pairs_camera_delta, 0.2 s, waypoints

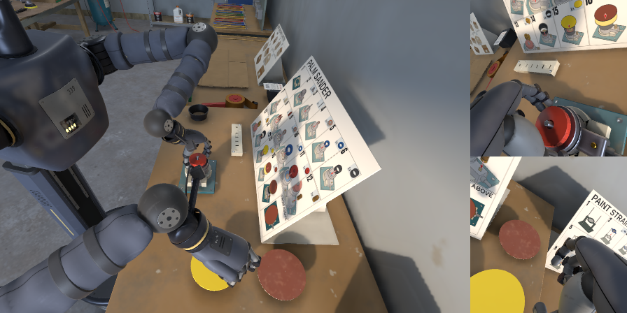R -14 224 489, -6 71 70, 98 19 -10, 38, tips 15 11 114, 15 84 115, 6 43 74, -10 40 66, -21 39 59. L -129 8 797, -5 71 70, -66 50 -56, 67, tips 15 -6 124, 24 -87 126, 7 -88 125, -10 -40 66, -21 -39 60. Base. Camera 656, 6 -71 -70

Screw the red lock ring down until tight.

R: position x=+0 y=-1 z=+1 rotation rx=+0.0 ry=+0.0 rz=+0.0 grip=+1 thumb thumb_x=+0 thumb_y=+0 thumb_z=+0 index index_x=+0 index_y=+0 index_z=+0 middle middle_x=+0 middle_y=+0 middle_z=-1 ring ring_x=+0 ring_y=+0 ring_z=+0 little little_x=+0 little_y=+0 little_z=+0 | L: position x=+0 y=-1 z=+1 rotation rx=+0.2 ry=-0.9 rz=-0.4 grip=+1 thumb thumb_x=+0 thumb_y=+0 thumb_z=+0 index index_x=+0 index_y=-1 index_z=+0 ring ring_x=+0 ring_y=+0 ring_z=+0 little little_x=+1 little_y=+0 little_z=+0 | base forward=+0 left=+0 turn_left=+0.0
